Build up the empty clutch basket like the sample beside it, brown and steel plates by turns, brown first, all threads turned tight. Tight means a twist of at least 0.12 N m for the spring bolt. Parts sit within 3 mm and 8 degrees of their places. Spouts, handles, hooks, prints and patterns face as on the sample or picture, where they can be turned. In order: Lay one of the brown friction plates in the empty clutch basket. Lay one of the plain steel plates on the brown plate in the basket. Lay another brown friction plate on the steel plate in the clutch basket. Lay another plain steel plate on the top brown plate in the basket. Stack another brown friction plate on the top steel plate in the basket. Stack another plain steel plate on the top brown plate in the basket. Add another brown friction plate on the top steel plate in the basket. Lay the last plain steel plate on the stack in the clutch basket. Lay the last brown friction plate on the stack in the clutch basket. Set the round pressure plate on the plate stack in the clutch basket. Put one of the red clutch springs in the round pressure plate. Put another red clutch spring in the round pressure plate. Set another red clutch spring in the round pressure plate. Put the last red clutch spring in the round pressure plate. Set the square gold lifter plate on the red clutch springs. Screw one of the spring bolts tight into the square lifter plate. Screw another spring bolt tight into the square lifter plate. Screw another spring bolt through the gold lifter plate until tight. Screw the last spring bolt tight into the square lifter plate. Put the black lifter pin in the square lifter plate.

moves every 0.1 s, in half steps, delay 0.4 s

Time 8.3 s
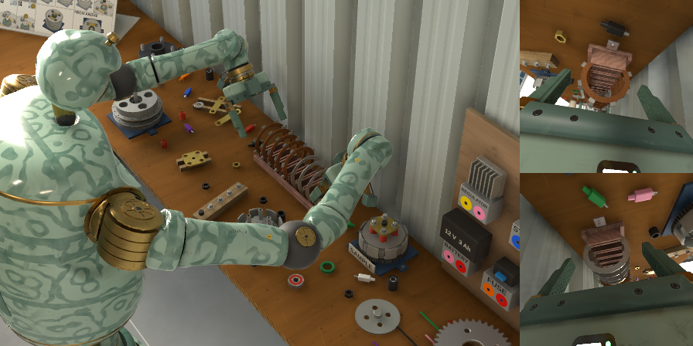C540 R535818609471586543417500444110e511779525 L495821666536577447583500556110e408783670

L506516490
L504506495
hold
hold
L499500497500500500476
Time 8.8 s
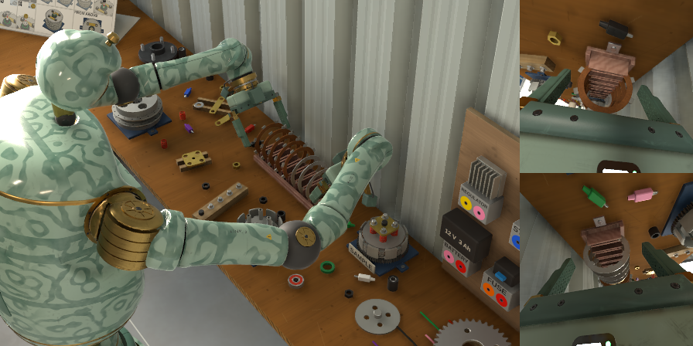C540 R535818609471586543417500444110e511779525 L497827663536577447583500556110e410785667

hold
L498498499
hold
hold
hold
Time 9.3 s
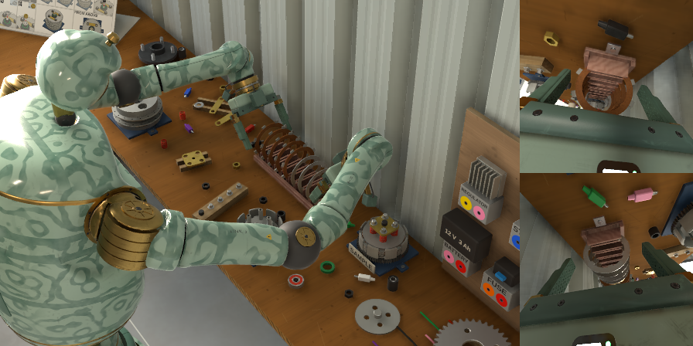C540 R535818609471586543417500444110e511779525 L498827662536577447583500556093e410786667

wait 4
L499484497
L499466497
L498446499
L498430499
L499414497
L499404493504504500500
